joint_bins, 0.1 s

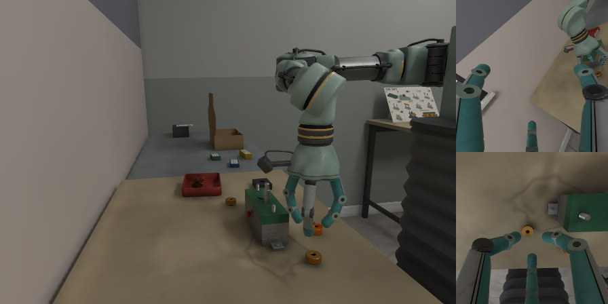R joints 89 14 -98 95 -122 99 -6, 479 -11 81, 0 -1 -100, -55 -83 1, 42, tips 0 -30 147, 24 14 147, -25 14 147. L joints -20 61 41 138 -97 44 -124, 417 310 325, 79 -61 -11, -61 -76 -21, 142, tips 0 82 147, 71 -41 147, -71 -41 147. Torso joints 422. Base. Camera 725 466 337, -18 -96 -23, -98 19 -2

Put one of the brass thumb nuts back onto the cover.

126 128 127 128 127 126 129 47 128 132 126 123 125 126 133 125 126 128 128 128 128 128 128 128 255 128 128 128 128 128 128 128 128 128 128 128 128 128
